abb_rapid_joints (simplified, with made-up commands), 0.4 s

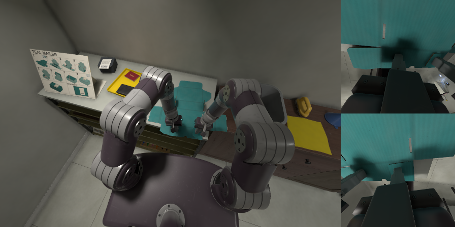R joints -6 32 54 82 42 20 -33, 379 -103 871, -7 22 -97, -2 -97 -22, 0. L joints -19 41 41 87 49 18 -28, 377 27 867, -8 -22 -97, 2 -98 22, 0. Torso joints 811. Base. Head 9 59. Camera 7 9 1671, 51 8 -86, 15 -99 0
T_ROB_R: MoveAbsJ [-6.3,32.0,54.0,81.5,41.8,20.1,-33.3], v10, fine, tool0;
T_ROB_R: g_MoveTo 0.0;
T_ROB_L: MoveAbsJ [-18.6,40.7,41.2,86.5,48.7,18.0,-28.2], v10, fine, tool0;
T_ROB_L: g_MoveTo 0.0;
Set_torso [810.9];
Set_base [0.0,0.0,0.0];
Set_head [8.7,58.9];

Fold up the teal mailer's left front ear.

T_ROB_R: MoveAbsJ [-6.4,33.4,54.0,80.3,42.0,20.2,-33.5], v20, fine, tool0;
T_ROB_L: MoveAbsJ [-17.9,39.4,37.0,91.9,42.2,17.0,-22.5], v60, fine, tool0;
Set_base [0.1,-0.1,0.0];
